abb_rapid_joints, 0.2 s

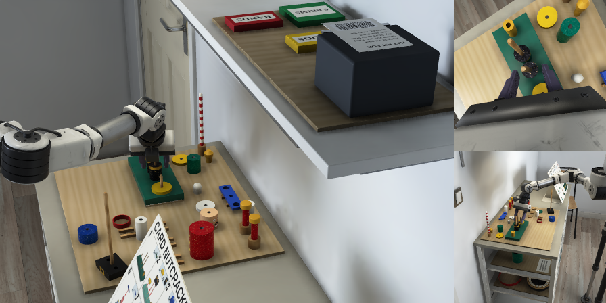R joints 70 85 -99 110 -79 59 -39, 720 -13 82, 14 48 -87, 96 -28 1, 47. Torso joints 677. Base. Camera 351 -1685 1044, 28 83 -48, 95 -32 -1
MoveAbsJ [70.2,85.4,-99.1,110.0,-79.2,58.6,-39.3], vmax, fine, tool0;
g_MoveTo 47.2;
Set_torso [677.3];
Set_base [0.0,0.0,0.0];

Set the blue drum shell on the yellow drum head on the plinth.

MoveAbsJ [69.8,89.9,-100.9,110.3,-75.1,55.4,-40.3], vmax, fine, tool0;
Set_torso [670.1];
Set_base [0.1,0.0,0.0];
